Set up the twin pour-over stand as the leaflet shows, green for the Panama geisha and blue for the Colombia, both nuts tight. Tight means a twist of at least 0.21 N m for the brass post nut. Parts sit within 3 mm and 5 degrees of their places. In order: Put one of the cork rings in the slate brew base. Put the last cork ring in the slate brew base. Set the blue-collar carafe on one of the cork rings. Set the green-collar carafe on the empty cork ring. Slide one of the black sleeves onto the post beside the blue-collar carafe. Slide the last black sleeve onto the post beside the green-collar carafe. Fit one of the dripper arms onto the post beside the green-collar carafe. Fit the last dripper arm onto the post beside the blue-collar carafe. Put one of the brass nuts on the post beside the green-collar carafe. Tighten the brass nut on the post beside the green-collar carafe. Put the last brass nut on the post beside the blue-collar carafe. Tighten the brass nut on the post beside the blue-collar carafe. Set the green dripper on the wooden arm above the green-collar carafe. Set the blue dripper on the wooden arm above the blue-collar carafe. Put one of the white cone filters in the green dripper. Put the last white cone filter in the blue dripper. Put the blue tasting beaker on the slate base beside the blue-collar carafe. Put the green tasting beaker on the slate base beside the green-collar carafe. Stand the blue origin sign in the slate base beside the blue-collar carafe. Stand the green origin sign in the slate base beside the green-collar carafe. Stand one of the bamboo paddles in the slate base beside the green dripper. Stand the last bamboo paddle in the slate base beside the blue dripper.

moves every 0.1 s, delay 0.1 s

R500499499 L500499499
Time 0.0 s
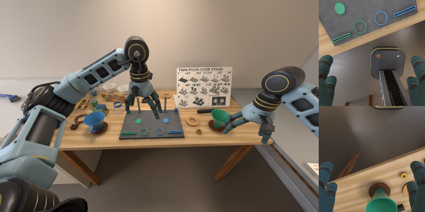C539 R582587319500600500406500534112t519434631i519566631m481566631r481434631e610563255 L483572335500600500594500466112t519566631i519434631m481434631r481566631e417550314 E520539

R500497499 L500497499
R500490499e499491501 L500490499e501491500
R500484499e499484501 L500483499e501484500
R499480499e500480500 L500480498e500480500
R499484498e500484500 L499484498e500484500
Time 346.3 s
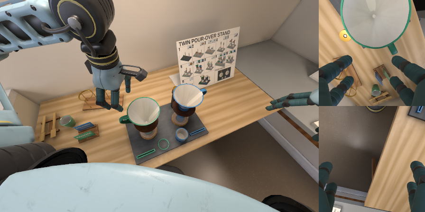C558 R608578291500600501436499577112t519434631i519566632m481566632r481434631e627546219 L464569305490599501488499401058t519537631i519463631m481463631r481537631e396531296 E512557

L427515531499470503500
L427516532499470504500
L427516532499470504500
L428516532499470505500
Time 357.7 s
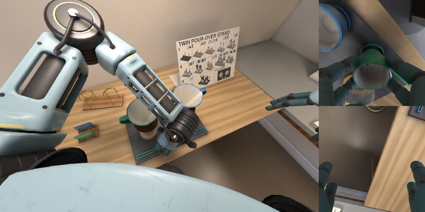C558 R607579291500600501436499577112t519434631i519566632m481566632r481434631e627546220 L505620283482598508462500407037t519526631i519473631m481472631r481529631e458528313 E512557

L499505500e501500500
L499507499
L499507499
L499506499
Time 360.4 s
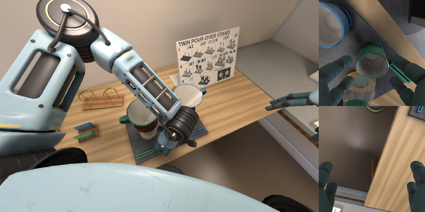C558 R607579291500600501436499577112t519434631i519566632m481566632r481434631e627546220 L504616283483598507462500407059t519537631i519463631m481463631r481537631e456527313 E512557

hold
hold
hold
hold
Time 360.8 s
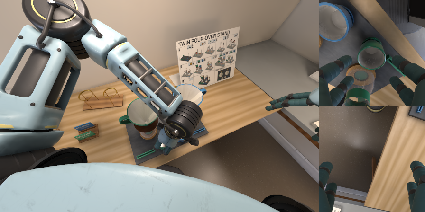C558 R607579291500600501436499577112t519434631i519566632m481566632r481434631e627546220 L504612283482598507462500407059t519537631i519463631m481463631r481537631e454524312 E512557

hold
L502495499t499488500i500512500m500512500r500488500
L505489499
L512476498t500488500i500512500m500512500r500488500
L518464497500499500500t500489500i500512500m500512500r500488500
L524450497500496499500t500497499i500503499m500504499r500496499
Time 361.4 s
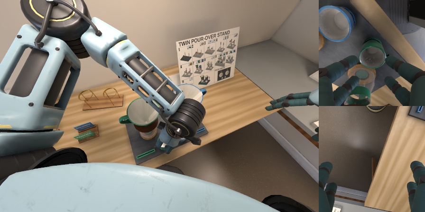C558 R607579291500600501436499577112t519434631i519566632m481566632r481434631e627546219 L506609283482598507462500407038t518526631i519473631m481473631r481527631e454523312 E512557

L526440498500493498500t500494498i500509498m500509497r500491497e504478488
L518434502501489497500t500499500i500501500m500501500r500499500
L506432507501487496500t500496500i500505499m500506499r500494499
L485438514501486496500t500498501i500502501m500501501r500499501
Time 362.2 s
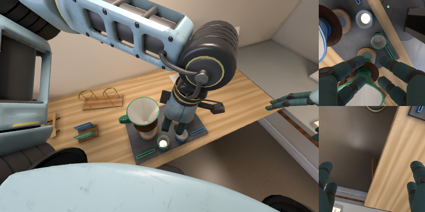C558 R607578291500600501436499577112t519434631i519566632m481566632r481434631e626546220 L507574288488599505483503402020t518518631i519483630m481483630r481517630e440511307 E512557

L427483530501484497500t500500501e416516482
L426488530500484498500t500501501e419522476
L425492531500484498500e422528470
L425497531500485498500e428533465
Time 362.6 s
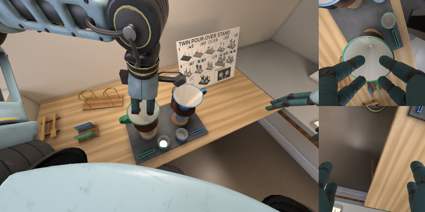C558 R608578291500600501436499577112t519434631i519566632m481566632r481434631e627546219 L483568299492600503501503400021t518518632i519482631m481482631r481518631e408517299 E512557

L425502530500485498500
L425506529500485498500
L425510529500484498500
L425513529499484498500
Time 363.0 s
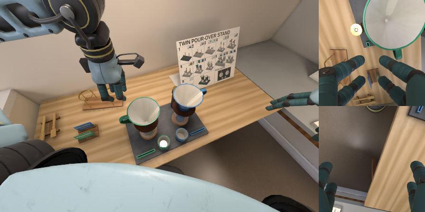C558 R608578291500600501436499577112t519434631i519566632m481566632r481434631e627546219 L461568308496600502517502402021t518518632i519482631m481482631r481518631e389530287 E512557

L425515529499484498500
L425517528499485498500
L426519528500486499500
L427523525500489499500
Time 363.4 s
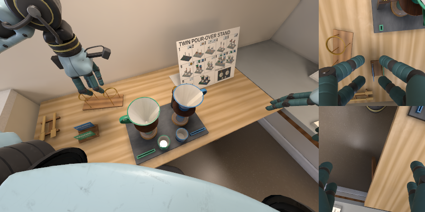C558 R608578291500600501436499577112t519434631i519566632m481566632r481434631e627546220 L441571317499600500531500405021t518518632i519482631m481482631r481518631e381539277 E512557

L430528521500492500500
L438538512
L447547500e493525463
L460554484e494528457
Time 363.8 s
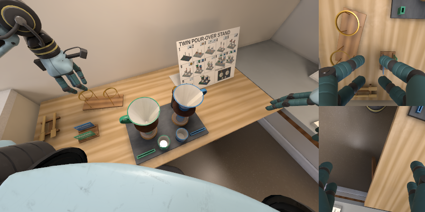C558 R608578291500600501436499577112t519434631i519566632m481566632r481434631e627546220 L418581324501600499541499409021t518518632i519482631m481482631r481518631e376549263 E512557

L471557468
L481555455
L487550449
L491543452e508521442
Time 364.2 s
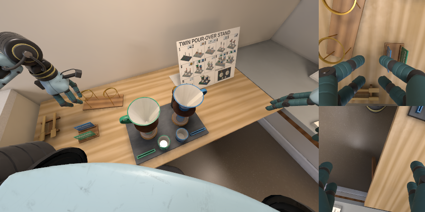C558 R608578291500600501436499577112t519434631i519566632m481566632r481434631e627546220 L408599315500600500541500409021t518518632i519482631m481482631r481518631e375558245 E512557

L493537460e510516453
L496528473
L498519484
L499511492
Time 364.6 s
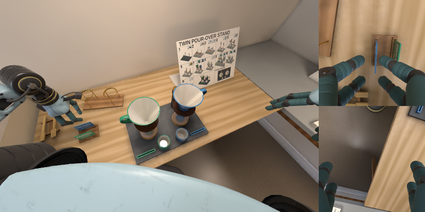C557 R608578291500600501436499577112t519434631i519566632m481566632r481434631e627546220 L406609305500600500541500409021t518518632i519482631m481482631r481518631e377562234 E512557

hold
hold
hold
hold
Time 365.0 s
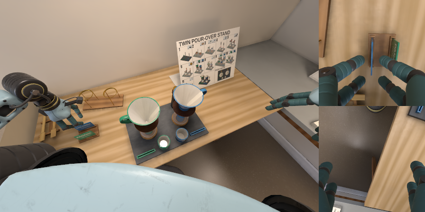C558 R608578291500600501436500577112t519434631i519566632m481566632r481434631e627546220 L406612303500600500541500409021t518518632i519482631m481482631r481518631e378562232 E512557

L500505500
L500511500
L500520499500501500500
L500526499
L500527499e500501499
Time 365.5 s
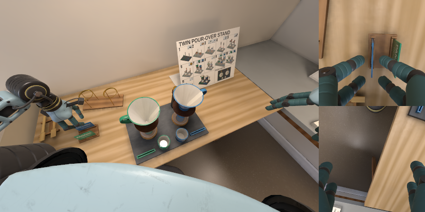C558 R608578291500600501436500577112t519434631i519566632m481566632r481434631e627546220 L406616303500600499541499409021t518518632i519482631m481482631r481518631e378561232 E512557

L500525499501501500500
L500519499
L500513499
hold
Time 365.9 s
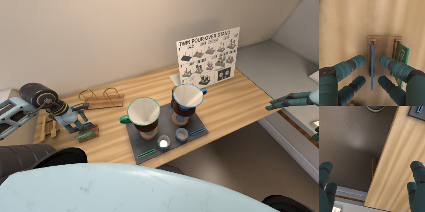C558 R608578291500600501436500577112t519434631i519566632m481566632r481434631e627546220 L406623303500600500540500408021t518518632i519482631m481482631r481518631e378562232 E512557

hold
hold
hold
Lt500494500i500505500m500506500r500494500
hold
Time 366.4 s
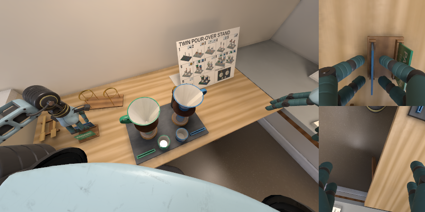C558 R608579291500600501436500577112t519434631i519566632m481566632r481434631e627546220 L406625303500600500540500408021t518518632i519482631m481482631r481518631e378562232 E512557

Lt500494500i500505500
Lt500494500i500506500m500506500r500494500
Lt500494500i500505500m500506500r500494500
Lt500494500i500505500m500506500r500494500
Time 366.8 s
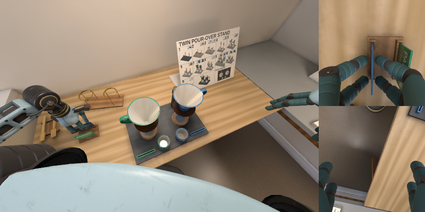C558 R608579291500600501436500577112t519434631i519566632m481566632r481434631e627546220 L406625303500600500540500408009t518512632i519487631m481488631r481512631e378562232 E512557

Lt500495500i500506500m500506500r500494500
Lt500499500i500506500m500501500
Lt500496498i500503498m500505498r500496498
Lt500493496i500508495m500510495r500491495
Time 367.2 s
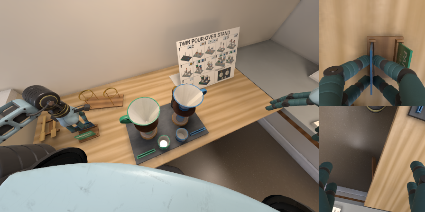C558 R608579291500600501436499577112t519434631i519566632m481566632r481434631e627546220 L406624303500600500540500408000t518508632i519491632m481491632r481508632e378562232 E512557

Lt500490495i500512493m500515493r500487493
Lt500490495i500513493r500487493
Lt500491496i500513494m500514493
hold
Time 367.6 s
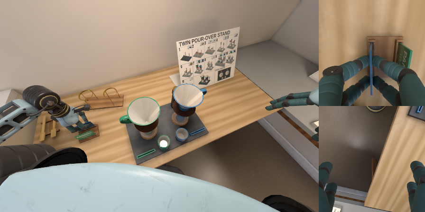C558 R608579291500600501436500577112t519434631i519566632m481566632r481434631e627546220 L406625303500600500540500408000t518506631i519492631m481493631r481507631e378562232 E512557

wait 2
L500495499
L501488500
L505477503
L511467509e497501516
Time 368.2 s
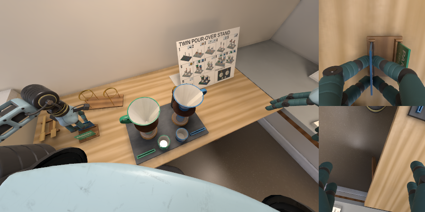C558 R608578291500600501436500577112t519434631i519566632m481566632r481434631e627546220 L406623303500600500540500408000t518506631i519492631m481493631r481507631e378562232 E512557

L521460518
L531456527
L540456534
L546457537
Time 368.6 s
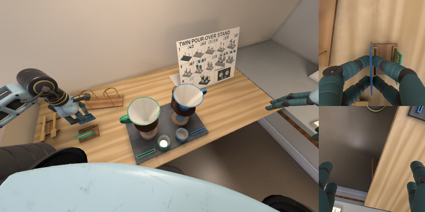C557 R608578291500600501436500577112t519434631i519566632m481566632r481434631e627546220 L413611309500600500540500408000t518506631i519492631m481493631r481507631e376561240 E512557

L551458536
L554457532
L556455525
L557453517
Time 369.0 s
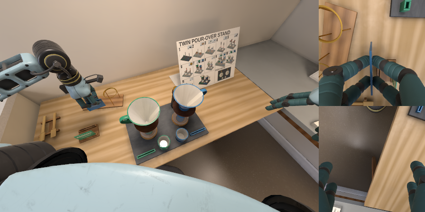C558 R608578291500600501436500577112t519434631i519566632m481566632r481434631e627546220 L428598320499600500540500408000t518506631i519492631m481493631r481507631e376551262 E512557

L558452507
L559451498e526461545
L558451489e528459538
L558451484
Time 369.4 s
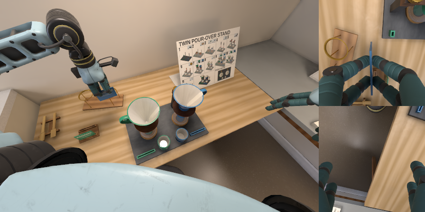C558 R608578291500600501436500577112t519434631i519566632m481566632r481434631e627546219 L446583323499600500540501408000t518506631i519492631m481493631r481507631e382540279 E512557

L557451479
L557452478499501499500
L557453477
L558455477e545459521
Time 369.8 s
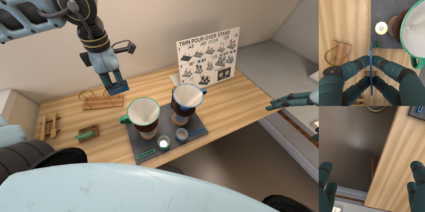C558 R608579291500600501436500577112t519434631i519566632m481566632r481434631e627546220 L464568317499600500540501408000t518506631i519492631m481493631r481507631e392527290 E512557

L561460476e549459518
L564465476e554461516
L567474477e558466515
L570482478e562471513
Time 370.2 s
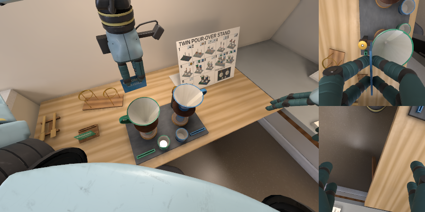C558 R608578291500600501436500577112t519434631i519566632m481566632r481434631e627546220 L483555310499600500539501408000t518506631i519492631m481493631r481507631e407514296 E512557

L572492479e565477511
L573501480e568483509
L573509481e569489507
L573515482e569494505
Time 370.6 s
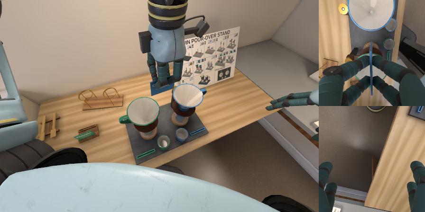C558 R608578291500600500436500577112t519434631i519566632m481566632r481434631e627546220 L505552304498600500539500408000t518506631i519492631m481493631r481507631e427505300 E512557

L572519482
L570523481
L567527478
L562533475
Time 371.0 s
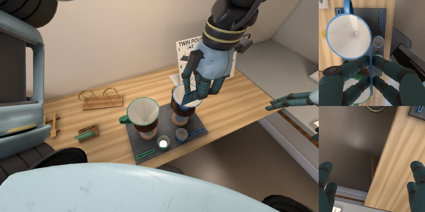C558 R607579291500600501436500577112t519434631i519566632m481566632r481434631e627546220 L527558299498600499539500408000t518506631i519492631m481493631r481507631e449504301 E512557

L552541471
L541549469e545515491
L529558472t500492497m500514493r500487494
L521565479
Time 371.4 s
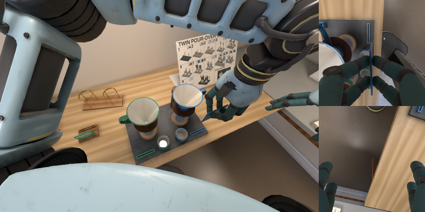C558 R607579291500600501436500577112t519434631i519566632m481566632r481434631e626546220 L544573289498600500539500408000t518506631i519492631m481493631r481507631e469509299 E512557

L515570490
L512573500
L510573509
L508571516
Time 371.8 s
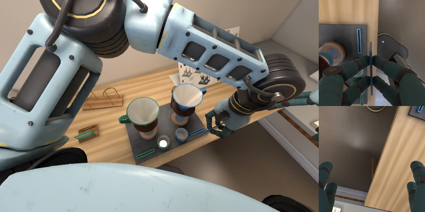C558 R607578291500600501436499577112t519434631i519566632m481566632r481434631e626546220 L549592287499600499539500408000t518506631i519492631m481493631r481507631e476515299 E512557

L503563520e513530506
L497553521e506529509
L491539521e497526513
L488527519e490520514
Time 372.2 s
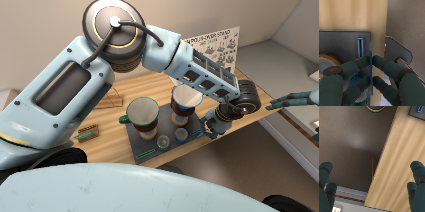C558 R607578291500600501436499577112t519434631i519566632m481566632r481434631e626546220 L550612293499600499539500408000t518506631i519492631m481493631r481507631e480525301 E512557

L488516515
L490508510
hold
hold
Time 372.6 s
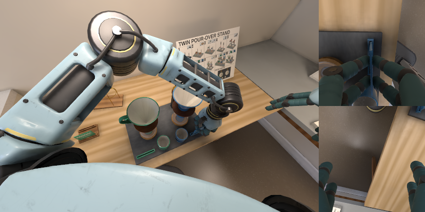C558 R607579290500600501436499577112t519434631i519566632m481566632r481434631e626546219 L547617297500600499539500408000t518506631i519492631m481493631r481507631e478531305 E512557

L498500500
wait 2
L499500499501501500500
L499500499501503500500
L499501499501504500500
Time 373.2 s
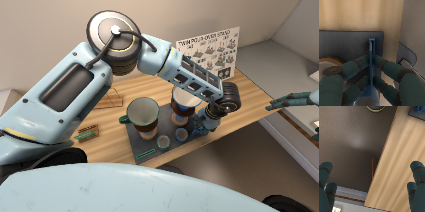C558 R607579291500600501436499577112t519434631i519566632m481566632r481434631e626546220 L547617298500600500539500408000t518506631i519492631m481493631r481507631e477530305 E512557

L498502499
L498504499
L498505499
L499506499
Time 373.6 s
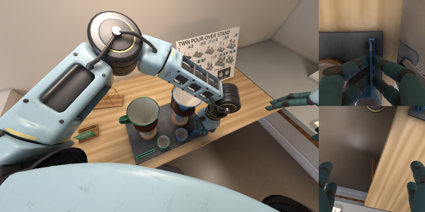C558 R607579291500600501436499577112t519434631i519566632m481566632r481434631e626546220 L546618298500600501536501407000t518506631i519492631m481493631r481507631e477531305 E512557

L499507499
L499507500
L499507500
L499507500
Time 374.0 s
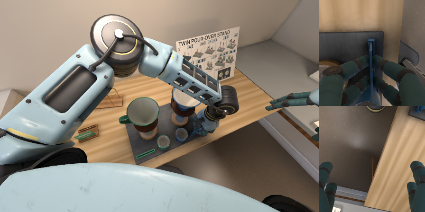C558 R607579291500600501436499577112t519434631i519566632m481566632r481434631e626546220 L546620298500600500536501407000t518506631i519492631m481493631r481507631e478532305 E512557

L499506499
hold
hold
hold
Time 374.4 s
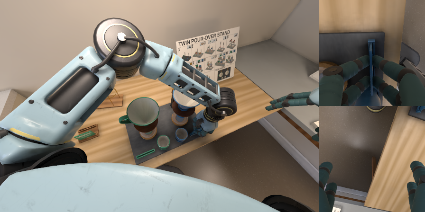C558 R607579291500600501436499577112t519434631i519566632m481566632r481434631e626546220 L546622298500600500536501407000t518506631i519492631m481493631r481507631e478533305 E512557

Lt500495497i500509496m500510495r500490495
Lt500498499i500503499m500503499r500497499
Lt500501500i500499500m500499500r500501500
Lt500503500i500496500m500497500r500503500
Lt500507500i500495500m500495500r500505500
Lt500513500i500488500m500489500r500512500
Lt500510500i500492500m500491500r500509500
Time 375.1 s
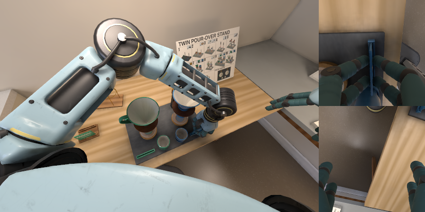C558 R607579291500600501436499577112t519434631i519566632m481566632r481434631e626546220 L546622298500600501536501407005t518509631i519488631m481490631r481510631e478533305 E512557

Lt500506500i500496500m500494500r500506500
Lt500501500
hold
hold
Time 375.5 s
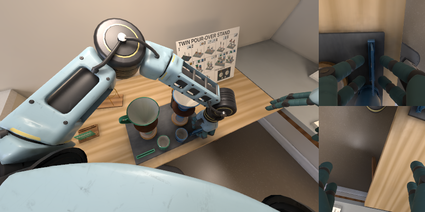C558 R607579291500600501436499577112t519434631i519566632m481566632r481434631e626546220 L546622298500600501536501407021t518519631i519481631m481482631r481518631e478533305 E512557

L499498499
L499495499
L501488497
L504478494
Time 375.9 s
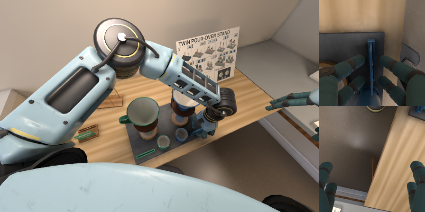C558 R607579291500600501436499577112t519434631i519566632m481566632r481434631e626546220 L546622298500600501536501407020t518518631i519482631m481482631r481518631e478533305 E512557

L510465489
L513453486
L513442486
L510434488
